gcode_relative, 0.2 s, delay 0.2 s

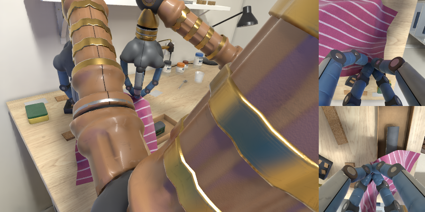R 606 42 1075, 12 0 -99, -70 71 -9, 3, tips 0 -10 181, 12 -1 180, 0 13 181, -14 0 181. L 609 221 1080, 12 1 -99, -71 70 -8, 0, tips 0 11 179, 25 0 176, 3 -4 178, -13 -2 179. Base. Camera 161 407 1367, 59 -63 -51, -68 -72 10

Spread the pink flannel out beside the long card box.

T1 G91 G1 X-5.0 Y-0.8 Z9.4 A0.1 B-0.8 C0.0 S0.0
T2 G91 G1 X-5.8 Y-1.2 Z7.4 A-0.1 B-0.4 C0.2 S0.0
